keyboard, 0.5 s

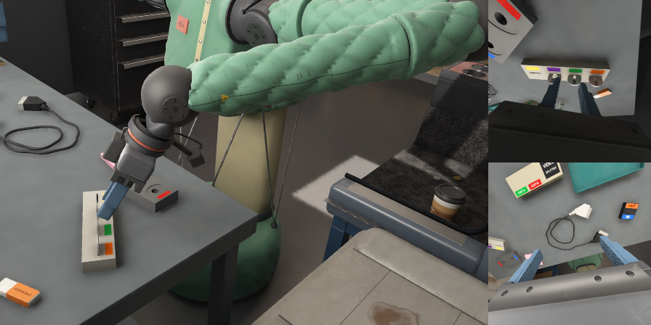R -473 264 893, 0 100 0, -68 0 73, 110. L -174 436 583, -46 88 -8, 9 -4 -100, 36. Camera 503, 5 50 86, 100 -9 0

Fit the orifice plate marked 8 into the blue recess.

L> d5 f4 s4 i1 q10 j3
